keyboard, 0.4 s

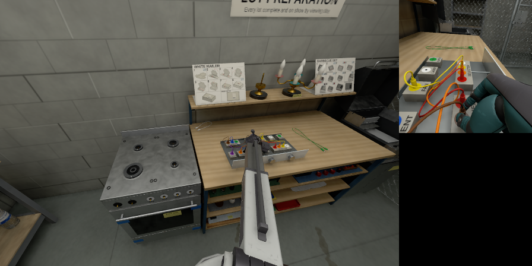R 476 764 806, 10 84 54, 99 -2 -16, 0, tips 17 42 121, 17 62 122, 7 32 70, -7 29 64, -17 31 56. Base. Camera 826, 0 61 79, 100 0 0

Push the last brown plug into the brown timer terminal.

> a1 f3 s1
